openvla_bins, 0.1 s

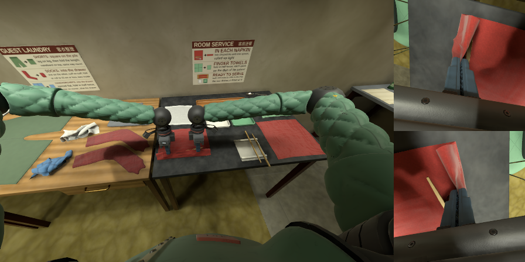R 7 99 714, 2 83 56, 10 56 -82, 2. L -152 110 702, 3 83 56, -11 -56 82, 2. Base. Head -7 46. Camera 1431, 0 -69 -72

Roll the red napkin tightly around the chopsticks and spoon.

127 125 131 125 128 128 0 128 126 131 125 128 128 0 128 128 128 128 128
